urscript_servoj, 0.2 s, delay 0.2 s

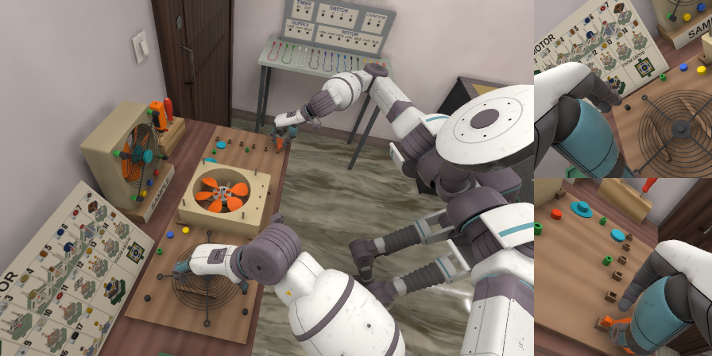R joints 151 98 -109 140 55 -80 67, 552 -454 888, 6 -3 -100, 92 -40 7, 8, tips 22 38 153, 24 79 155, 9 54 93. L joints 132 45 -79 94 77 -73 30, 862 164 1018, 1 0 -100, -94 34 0, 119, tips 22 14 152, 30 -130 154, 6 -130 154. Torso joints 272. Base. Camera 860 443 1697, -20 -64 -74, -98 17 11
servoj([2.6385, 1.7042, -1.9033, 2.4359, 0.9521, -1.3906, 1.1750]) # right
rq_move(238) # right
set_thumb([0.022, 0.038, 0.153]) # right
set_index([0.024, 0.079, 0.155]) # right
set_middle([0.009, 0.054, 0.093]) # right
servoj([2.3085, 0.7909, -1.3744, 1.6447, 1.3400, -1.2657, 0.5277]) # left
rq_move(0) # left
set_thumb([0.022, 0.014, 0.152]) # left
set_index([0.030, -0.130, 0.154]) # left
set_middle([0.006, -0.130, 0.154]) # left
set_torso([0.272])
set_base([0.000, 0.000, 0.0000])

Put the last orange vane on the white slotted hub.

servoj([2.6108, 1.7035, -1.8817, 2.4360, 0.9508, -1.3850, 1.1792]) # right
rq_move(237) # right
set_index([0.024, 0.078, 0.154]) # right
set_middle([0.009, 0.054, 0.092]) # right
servoj([2.3100, 0.7900, -1.3741, 1.6437, 1.3404, -1.2673, 0.5272]) # left
set_base([0.000, 0.000, -0.0002])
